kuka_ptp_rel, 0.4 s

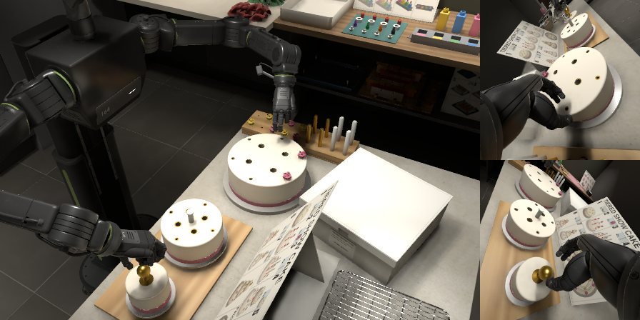R joints 118 77 -122 92 123 -58 -48, 501 -383 1058, 0 0 -100, 61 79 0, 44, tips 13 11 104, 20 67 105, 5 68 105, -8 34 56, -18 32 50. L joints 72 54 -67 93 100 -67 -35, 547 203 1041, 2 0 -100, -38 92 -1, 32, tips 13 -17 104, 20 -62 105, 5 -61 105, -8 -34 56, -18 -33 50. Torso joints 769. Base. Camera 949 -733 1811, -37 64 -67, 88 48 -2

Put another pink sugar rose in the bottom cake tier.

R: PTP_REL {A1 -0.09, A2 -0.13, A3 0.00, A4 -0.19, A5 0.12, A6 0.02, A7 -0.10}
L: PTP_REL {A1 -8.57, A2 11.99, A3 1.56, A4 3.95, A5 5.53, A6 3.73, A7 -11.10}
L: GRIP(31.7)
